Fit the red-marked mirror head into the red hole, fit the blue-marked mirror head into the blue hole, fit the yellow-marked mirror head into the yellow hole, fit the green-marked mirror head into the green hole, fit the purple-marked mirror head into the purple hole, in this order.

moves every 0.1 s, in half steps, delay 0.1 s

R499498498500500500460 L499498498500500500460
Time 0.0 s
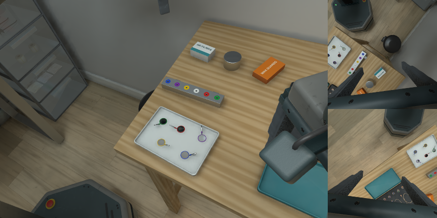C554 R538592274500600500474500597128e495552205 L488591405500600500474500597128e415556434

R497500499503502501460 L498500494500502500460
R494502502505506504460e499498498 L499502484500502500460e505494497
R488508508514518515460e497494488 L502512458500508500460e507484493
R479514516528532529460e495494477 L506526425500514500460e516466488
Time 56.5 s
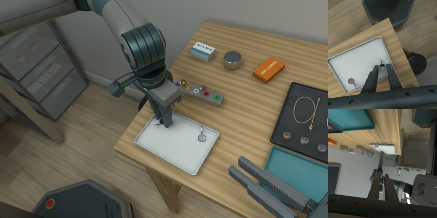C554 R521608291437521575423500436013e494566199 L484644341500600500434500575028e439579412

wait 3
L498500501500500500497
L498500501500500500496
hold
L497498499500500500497
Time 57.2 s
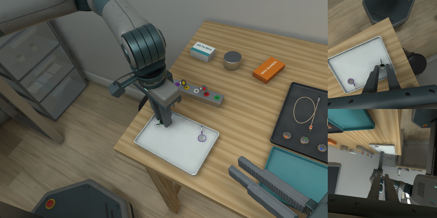C554 R521608291437521575423500436013e494566199 L484644341500600500434500575024e438579412

hold
L497498499500500500497
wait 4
L498490501
L498478501
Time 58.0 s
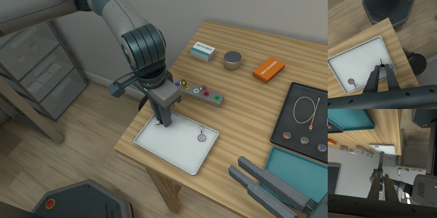C554 R521608291437521575423500436013e494566199 L484644341500600500434500575021e439579412

R497498499501500502500 L498452501
R497496499504500502500 L499424498499496498500
R497498499509500506500 L503402491495480496500
R495498503513500509500 L510390482488456493500
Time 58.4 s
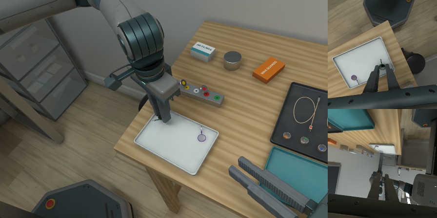C554 R521608291437520575423500436013e494566199 L484636341500600500433500574021e439576413

R485498514515500512500 L519388464479420490500
R470498531516500514500 L531394444469392489500
R444498565516500514500 L538416430461372492500
R419498595516500514500 L541442426455366496500
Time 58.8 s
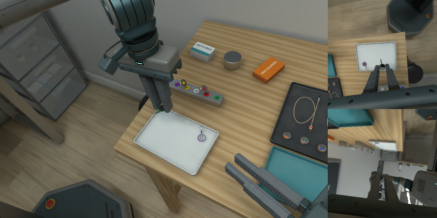C554 R519608294436510576423500436013e494570200 L487620335508599490409511540021e440569413

R398498618512500511500e503524519 L534468438449364502500
R390498625510500508500e503518527 L524484456446368504500
R402496613e505510530 L514492477449386506500
R417496593e505506530 L505494490458410508500
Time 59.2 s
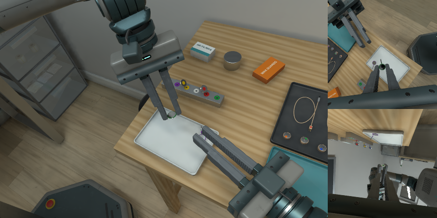C554 R505608311436501577423500436013e494574202 L493614325520595475407511466021e439572413

R445498562 L500498496471442507500
R466498536
hold
hold
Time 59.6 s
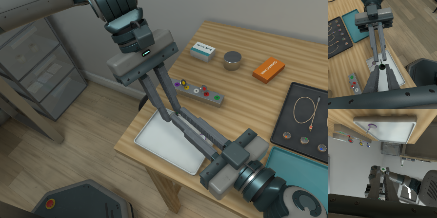C554 R496608322436500577423500436013e494575205 L493614325526591468422500437021e435577416

hold
hold
hold
R497500499500500500487
hold
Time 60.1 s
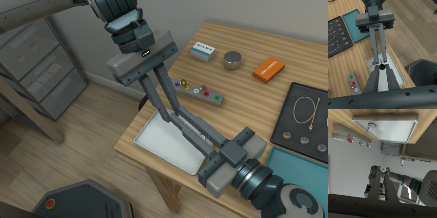C554 R496608322436500577423500436013e494575205 L493614325527591468423500437021e435577417

hold
hold
L500498500500500500510
hold
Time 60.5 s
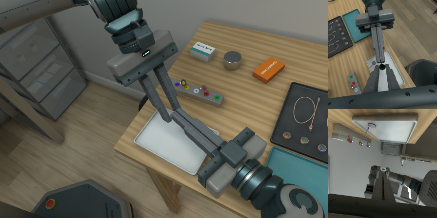C554 R496608322436500577423500436002e494575205 L493614325527591468423500437021e435577417

hold
L497498499
L497496499
L497492499
R498496501504500495500 L497482499
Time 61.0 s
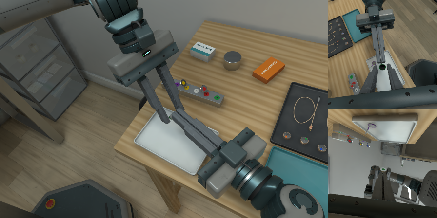C554 R496608322436500577423500436002e494575205 L493614325526591468423500437031e435577417

R498498501510500489500 L496468500
R498498501527500468500 L496454500500498500500
R497498499551500439500 L497444502
R497498499574500412500 L497440502500496500500
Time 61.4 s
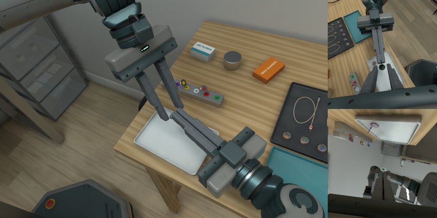C554 R496608322436500577424507436002e494576205 L493611325527591468423500436031e435575417

R497498499591500394500 L497440502
R499498498599500384500e487558494 L496450500498498501500
R499498498601502380500 L497464502
R499498498603502379500 L497478499
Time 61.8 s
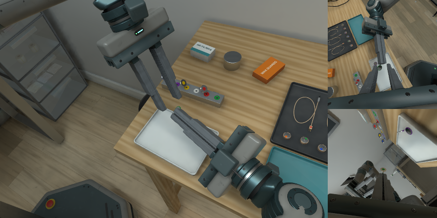C554 R495608322435500576444568453002e492584203 L493602325527591468424500435031e436570416

R497498499605500378500
R499498498605500378500e483562506 L497494499
R499498498605500378500
R499498498605500378500
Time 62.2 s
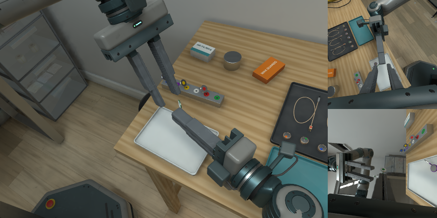C554 R495608322436500577504600503002e490593202 L493599325527591467424499435031e437569416

R497498499605500378500
R498498501603500379500e480556517
R498498501599500384500
R498498501584500401500 L499500498
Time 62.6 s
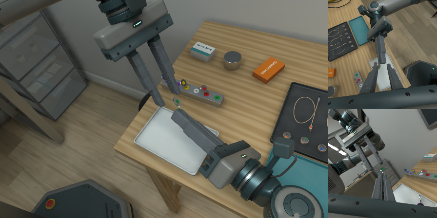C554 R496608322436500577561561551002e486602203 L493599325527591467424499435031e437569416

R497498499562500427500 L501504497
R497498499537500455500 L501512494
L503522491
L505526490
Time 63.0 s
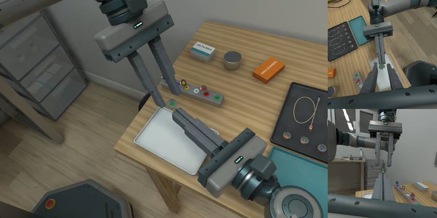C554 R496608322436500577577505564002e484608205 L493600325527591467424499435031e437569416

R497498499503500498500 L506522491
L503514493
hold
L499502498
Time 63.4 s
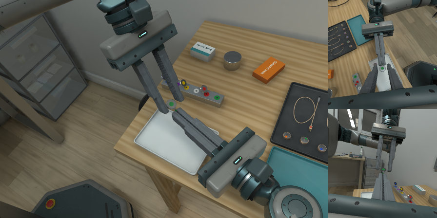C554 R496608322436500577577500564002e484609205 L494604324527591467424499435031e437571415

hold
hold
L497498499500500500469
L497498499
hold
